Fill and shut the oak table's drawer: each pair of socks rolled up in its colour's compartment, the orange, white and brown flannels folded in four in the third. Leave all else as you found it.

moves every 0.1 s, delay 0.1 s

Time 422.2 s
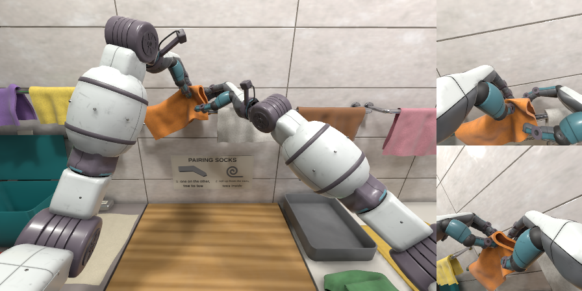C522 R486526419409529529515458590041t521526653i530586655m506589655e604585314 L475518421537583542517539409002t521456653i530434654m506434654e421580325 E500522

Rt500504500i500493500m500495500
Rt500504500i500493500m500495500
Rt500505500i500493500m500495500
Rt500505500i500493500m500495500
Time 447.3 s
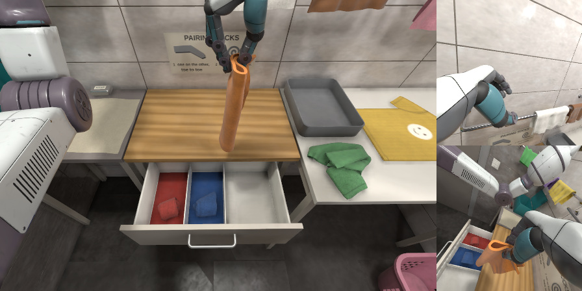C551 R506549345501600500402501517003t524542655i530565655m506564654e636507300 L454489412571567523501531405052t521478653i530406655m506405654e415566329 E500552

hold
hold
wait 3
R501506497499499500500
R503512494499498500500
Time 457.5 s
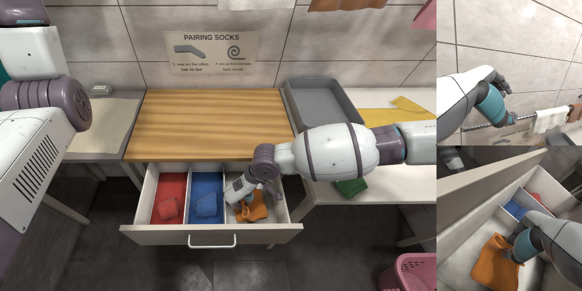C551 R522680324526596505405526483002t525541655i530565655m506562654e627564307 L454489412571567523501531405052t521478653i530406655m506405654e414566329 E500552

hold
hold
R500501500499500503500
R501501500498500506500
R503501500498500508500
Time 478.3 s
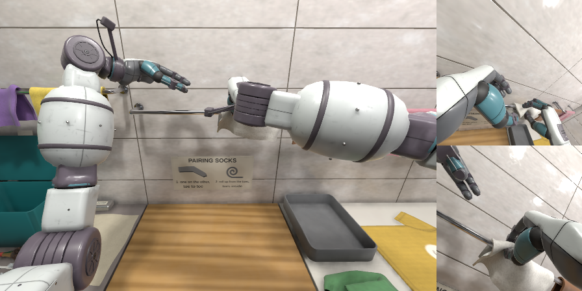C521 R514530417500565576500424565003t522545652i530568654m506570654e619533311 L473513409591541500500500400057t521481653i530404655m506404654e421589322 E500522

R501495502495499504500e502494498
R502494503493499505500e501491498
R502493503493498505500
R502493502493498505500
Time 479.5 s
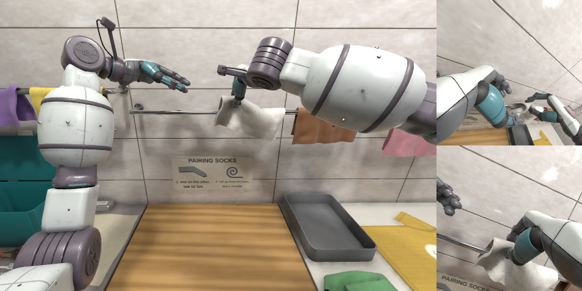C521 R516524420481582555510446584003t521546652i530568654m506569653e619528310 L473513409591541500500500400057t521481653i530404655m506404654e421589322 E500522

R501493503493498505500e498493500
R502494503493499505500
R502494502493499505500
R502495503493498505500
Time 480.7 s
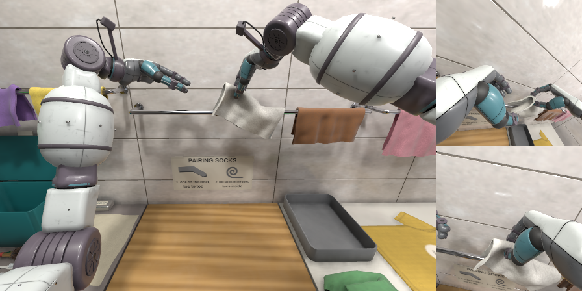C521 R517517422461587529512474596003t521546652i530568654m506569653e616525312 L473513409591541500500500400057t521481653i530404655m506404654e421589322 E500522

hold
hold
hold
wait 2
L505502501500498500500t500503500i500497500m500497500
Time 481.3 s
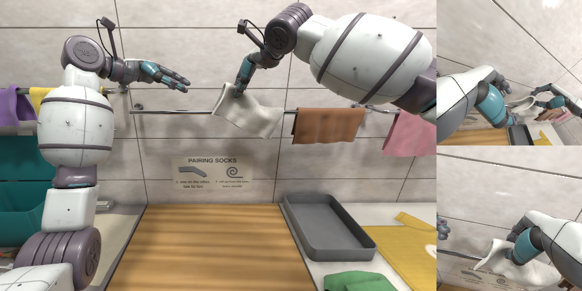C521 R517517422461587529512474596003t521546652i530568654m506569653e616525312 L473513409591541500500500400057t521481653i530404655m506403654e421589322 E500522

L511503503500496501500t500505500i500494500m500495500
L519505505499494502500i500495500e498502499
L524505506499492503500e492500498
L525507506499491503500e496501499
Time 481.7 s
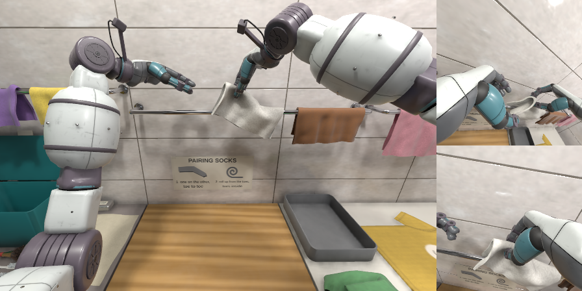C521 R517517422461587529512474596003t521546652i530568654m506569653e616525312 L479515411590543507508499400066t521485653i530399655m506399654e420590321 E500522

L525507506499491502500
L526507506499491502500
L526506506500491503500e503498501
L522505505500493503500e495495501
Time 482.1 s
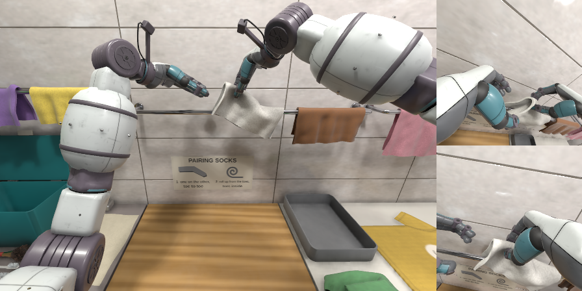C521 R517517422461587529512474596003t521546652i530568654m506569653e616525312 L490518414587547518521498402066t521485653i530398655m506399654e423590322 E500522

Re501496499 L514504503500495502500e493495500
L506502502500497500500e497498500
L501500501
hold
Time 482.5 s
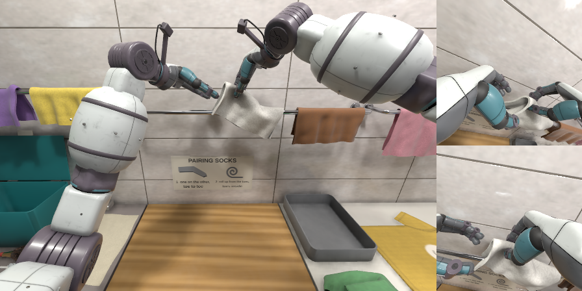C521 R517517422461587529512474596003t521546652i530568654m506569653e616524312 L494519415585548522526499403066t521485653i530398655m506399654e421589322 E500522

hold
hold
hold
hold
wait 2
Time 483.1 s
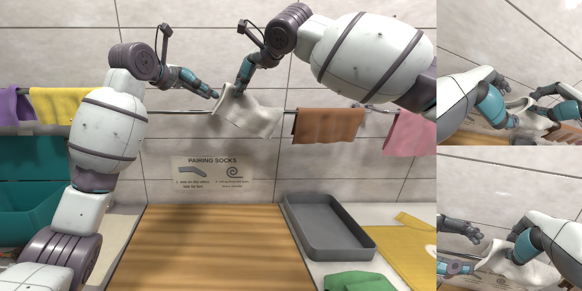C521 R517517422461587529512474596003t521546652i530568654m506569653e616524311 L494519415585548522526499403066t521485653i530398655m506399654e421589322 E500522

L503502501
L506504501
L509505502
L511506502
L512507502
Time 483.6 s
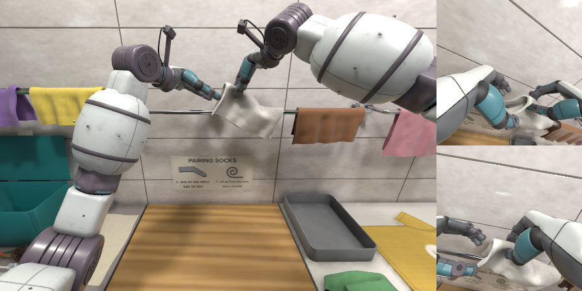C521 R517517422461587529512474596003t521546652i530568654m506569653e616524311 L497520416585548522526499403066t521485653i530398655m506399654e423590322 E500522

L512507502
L512506503e501500501
L512506502e496497500
L509505502e493496500
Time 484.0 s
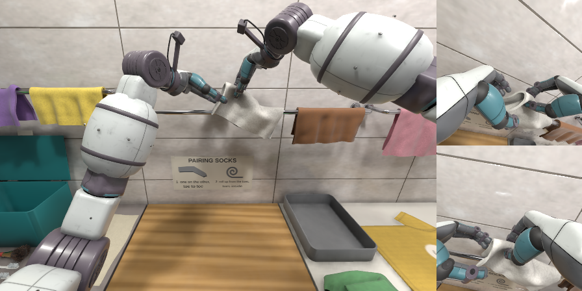C521 R517517422461587529512474596003t521546652i530568654m506569653e616524311 L502523417585548522526499403066t521485653i530398655m506399654e424591322 E500522

L506503501500500500500e493496500
Le495498500
L501500500
hold
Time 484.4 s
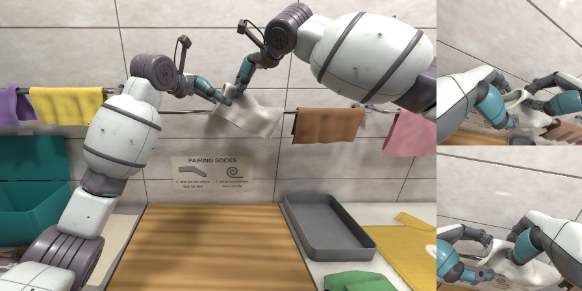C521 R517517422461587529512474596003t521546652i530568654m506569653e616524311 L504524417585548522526499403066t521485653i530398655m506399654e422590322 E500522

hold
hold
hold
L499500500
hold
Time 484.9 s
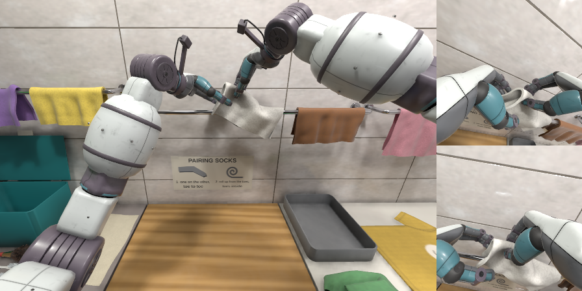C521 R517517422461587529512474596003t521546652i530568654m506569653e616524311 L504525417585548522526499403066t521485653i530398655m506399654e422590322 E500522

hold
hold
Lt500495500i500503500m500504500
Lt500493500i500505500m500505500
Lm500505500
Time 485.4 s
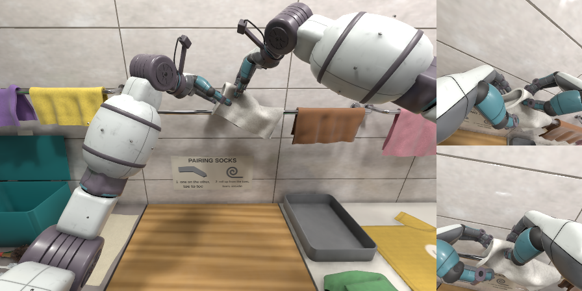C521 R517517422461587529512474596003t521546652i530568654m506569653e616524311 L504525417585548522526499403060t521482653i530401655m506402655e422590322 E500522

Lt500496500i500505500m500505500
Lt500497500i500505500m500505500
Lt500497500i500505500m500505500
Lt500497500i500505500m500505500
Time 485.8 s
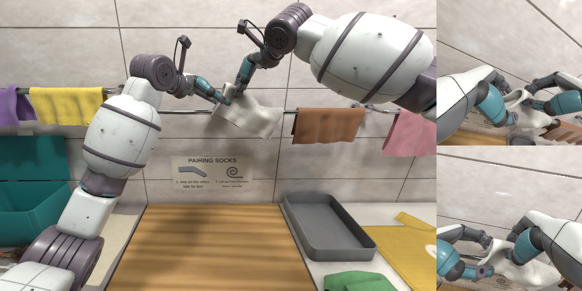C521 R517517422461587529512474596003t521546652i530568654m506569653e616524311 L504525417585548522526499403050t522477653i530407655m506408654e422590322 E500522

Lt500496500i500505500m500505500
Lt500496500i500505500m500505500
Lt500496500i500505500m500505500
Lt500496500i500505500m500505500
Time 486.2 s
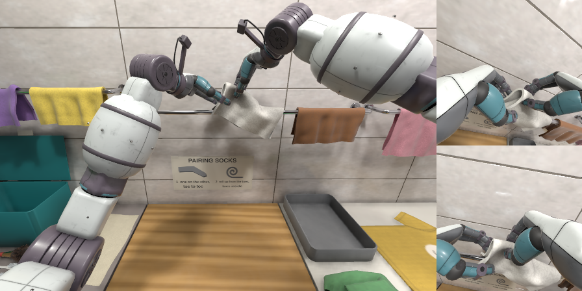C521 R517517422461587529512474596003t521546652i530568654m506569653e616524311 L504525417585548522526499403039t522473653i530413655m506414654e422590322 E500522

Lt500496500i500505500m500505500
Lt500496500i500505500m500505500
Lt500495500i500506500m500505500
Lt500495500i500506500m500505500
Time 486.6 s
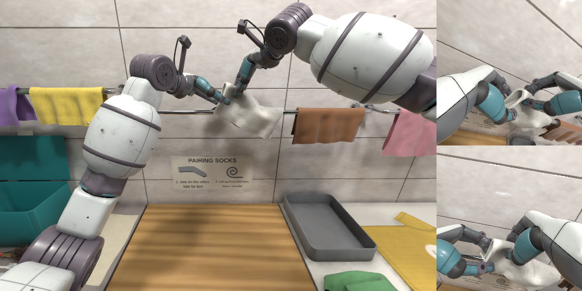C521 R517517422461587529512474596003t521546652i530568654m506569653e616524311 L504525417585548522526499403028t522468653i530420655m506420655e422590322 E500522

Lt500495500i500506500m500505500
Lt499495500i500506500m500505500
Lt499495500i500506500m500505500
Lt500495500i500506500m500505500
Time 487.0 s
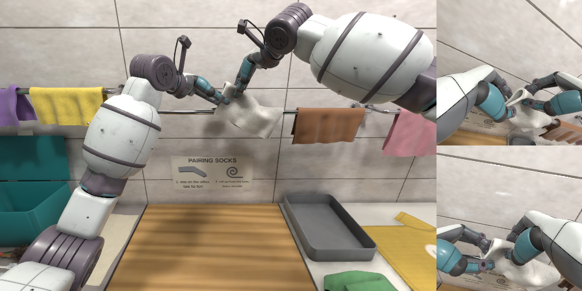C521 R517517422461587529512474596003t521546652i530568654m506569653e616524311 L504525417585548522526499403015t521462653i530427655m506426655e422590322 E500522

Lt500495500i500506500m500506500
Lt500495500i500506500m500506500
Lt500495500i500507500m500506500
Lt500494500i500507499m500506500
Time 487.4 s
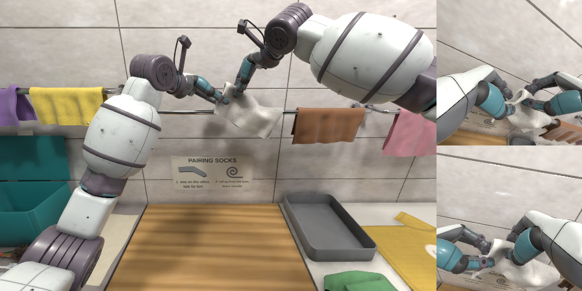C521 R517517422461587529512474596003t521545652i530568654m506569653e616524311 L504525417585548522526499403005t521458654i530433656m506433655e422590322 E500522

Lt500493499i500507498m500506499
Lt500495499m500502499
Lt500491497i499508497m500504498
Lt501487496i499511496
Lt501486496m501505497
Li499511496
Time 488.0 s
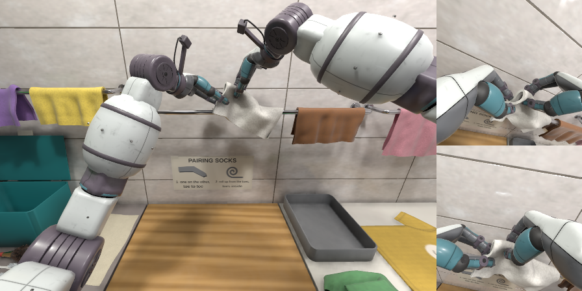C521 R517517422461587529512474596003t521545652i530568654m506569653e616524311 L504525417585548522526499403002t521457654i530435656m505435655e422590322 E500522

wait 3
Rt501504499i500499499m500501500
Rt501495500i500507501m500509501
Rt500485501i500517501m500516501
Rt500482501i500519501m500517501
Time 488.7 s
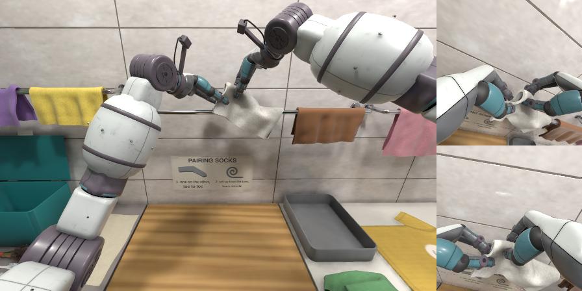C521 R517517422461587529512474596009t521543652i530572654m506574654e616524311 L504525417585548522526499403001t521457654i530435656m506435655e422590322 E500522

Rt500486501
Rt500494500
hold
hold
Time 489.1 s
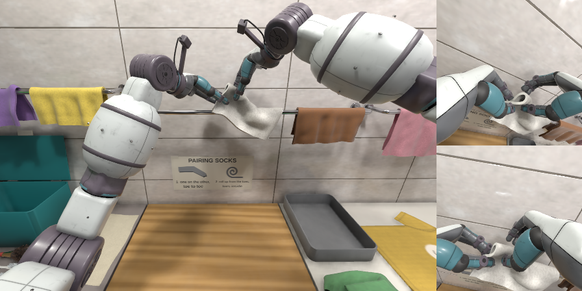C521 R517517422461587529512474596040t521528653i530589655m506588655e616524311 L504525417585548522526499403001t521457654i530435656m506435655e422590322 E500522

hold
hold
hold
hold
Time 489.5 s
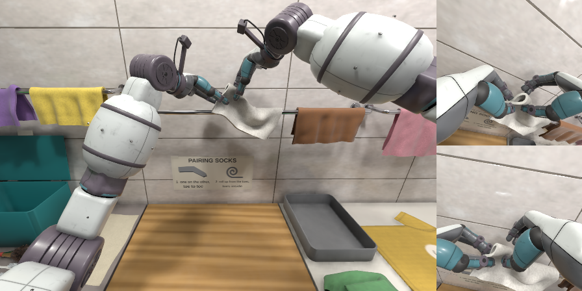C521 R517517422461587529512474596041t521527653i530589655m506588655e616524311 L504525417585548522526499403001t521457654i530435656m506435655e422590322 E500522

hold
hold
hold
hold
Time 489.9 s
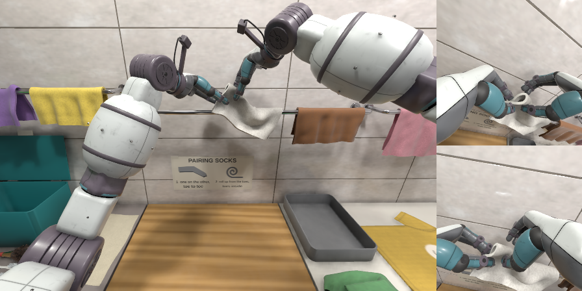C521 R517517422461587529512474596041t521527653i530589655m506588655e616524311 L504525417585548522526499403001t521457654i530435656m506435655e422590322 E500522

R501499499
R503494498t500498500i500502500m500502500
R506488496
R510481493501500499500
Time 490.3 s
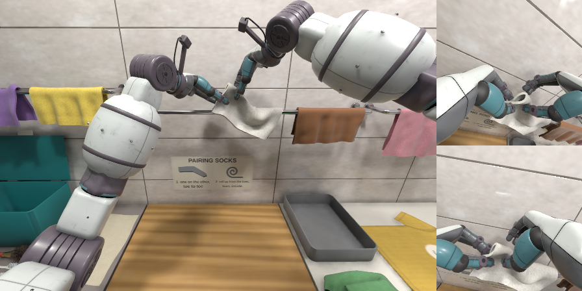C521 R518515421461587529512474596043t521526653i530590655m506590655e617523311 L504525417585548522526499403001t521457654i530435656m506435655e422590322 E500522

R515478491502501498500t500498500i500501500m500501500
R520481490503502497500t500496500i500504500m500504500
R525488491505502495500
R528494491508502493500e521498484
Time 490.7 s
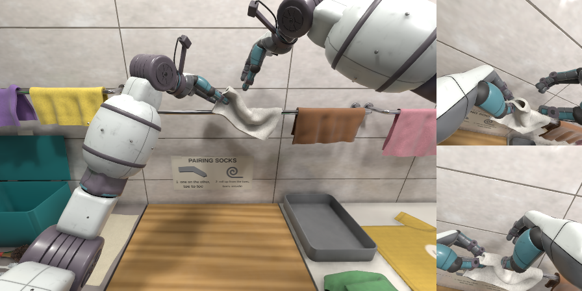C521 R528507417467587536513467593051t521523653i530594655m506594655e622521307 L504525417585548522526499403001t521457654i530435655m506435655e422590322 E500522

R530498491509503492500e524499481 L500500500
R530499490510503492500e524502481
R530500491510503492500e523506482
R530502492509503493500e523507481
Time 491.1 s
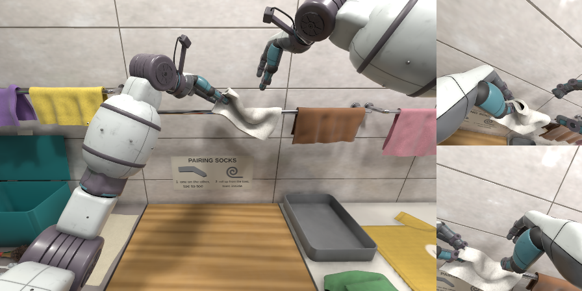C521 R539506414477585548512453588052t521522653i530594655m506594655e632522299 L504524417585548522526499403001t521457654i530435655m506435655e422590322 E500522

R530507494508502493500e522508481
R530510496508501494500
R529513497507501495500
R529515497507501495500
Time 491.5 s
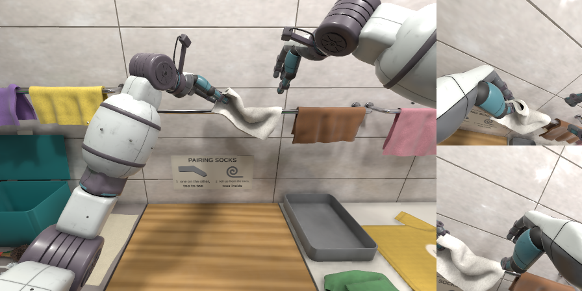C521 R554510412487579559509442581052t521522653i530594655m506594655e641526291 L504524417585548522526499403001t521457654i530435655m506435655e422589322 E500522

R529516497507501495500
R528516497507501495500e519512479
R528516498507501495500
R529515498507500496500
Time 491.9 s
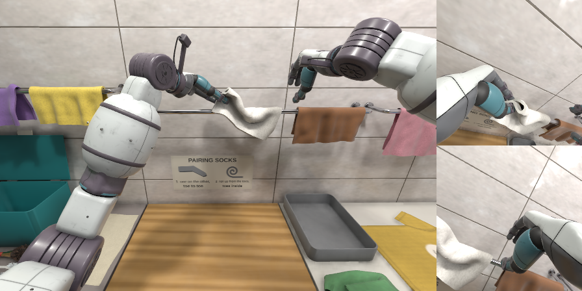C521 R566517411494573568506433574052t521522653i530594655m506594655e649532282 L504524417585548522526499403001t521457654i530435655m506435655e422590322 E500522

R529517498507500496500
R529516497507501495500
R528516498507501495500
R522512498506500496500e511508482
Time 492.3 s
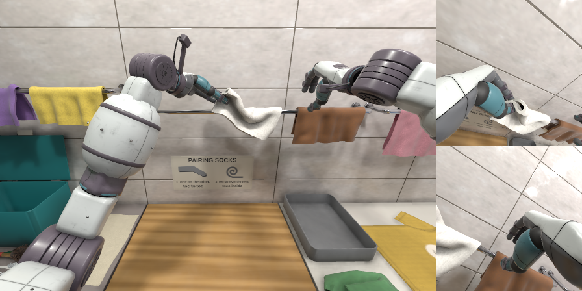C521 R578523411499567575501425567052t521522653i530594655m506594655e656539273 L504524417585548522526499403001t521457654i530435655m506435655e422590322 E500522

R516509499504500498500
R509504499
hold
hold
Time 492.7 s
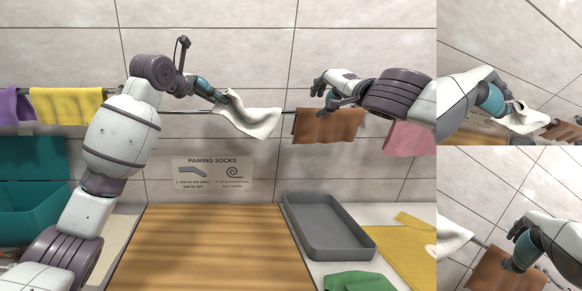C521 R581525410499565576501424565052t521522653i530594655m506594655e658541269 L504524417585548522526499403001t521457654i530435655m506435655e422590322 E500522

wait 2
R500500500
L500499499
L501496497
L502492495
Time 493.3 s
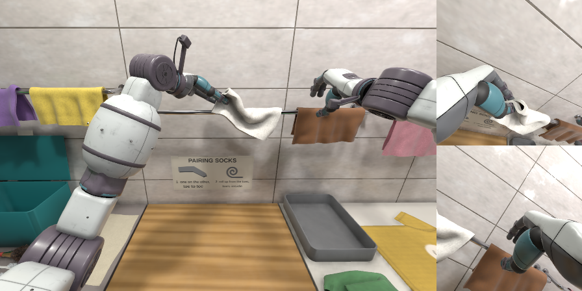C521 R581525410499565576501424565052t521522653i530594655m506594655e658541270 L504524417585548522526499403001t521457654i530435655m506435655e422590322 E500522

L504487491500502501500
L505486488500504503500
L506488487501507505500
L505491488502509506500
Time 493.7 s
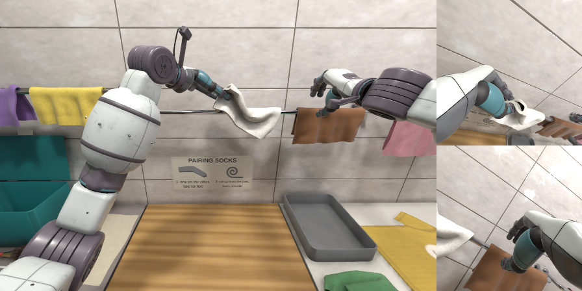C521 R581525411499565576501424565052t521522653i530594655m506594655e658541270 L506519412584550519522500402001t521457654i530435655m506435655e422585323 E500522

L504494489502511507500
L504494489502511507500
L505495489502512507500
L506495489502512508500
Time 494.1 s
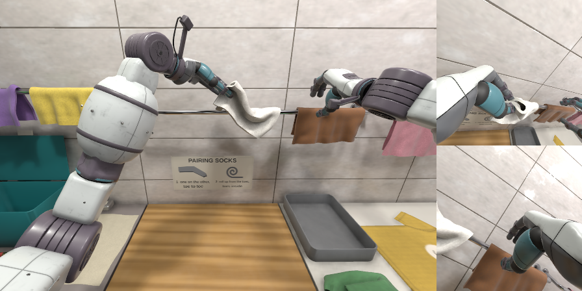C521 R581525411499565576501424565052t521522653i530594655m506594655e658541269 L508517407580559507505505400001t522457654i530435655m506436655e421580325 E500522

L506494488503512508500
L505494488503512508500
L505495488502512507500
L505495488502511507500
